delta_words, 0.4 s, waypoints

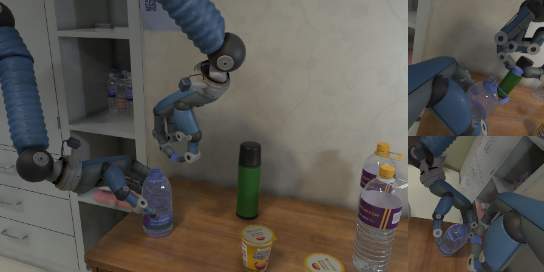R -67 365 868, 1 100 0, -68 0 73, 8, tips 29 50 176, 32 97 178, 11 72 102, -19 68 90. L -128 488 869, 80 57 -19, -23 0 -97, 72, tips 27 -25 198, 37 -123 200, 7 -124 200, -22 -118 194. Camera 583, 0 33 94, 100 -1 0

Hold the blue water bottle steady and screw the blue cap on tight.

R left 51 down 12 away 4 ccw 5 close 8t501505498i501495498m500500500r500500500 L right 0 close 14t500490499i500504499m500504500r500500500
